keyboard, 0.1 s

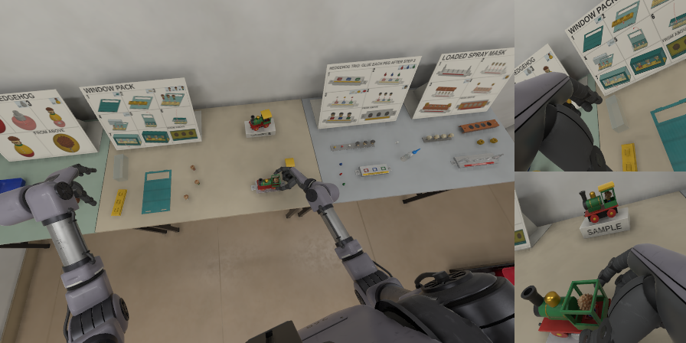R 91 824 277, -78 62 -8, -1 11 99, 34, tips 15 13 124, 24 80 125, 5 43 74, -11 40 65, -27 38 59. L -552 631 192, 0 100 0, 37 0 -93, 96, tips 15 12 123, 26 -106 124, 5 -106 125, -16 -106 122, -40 -102 103. Base. Camera 882, 0 93 36, 100 0 0

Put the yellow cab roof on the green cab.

R> r10 s1
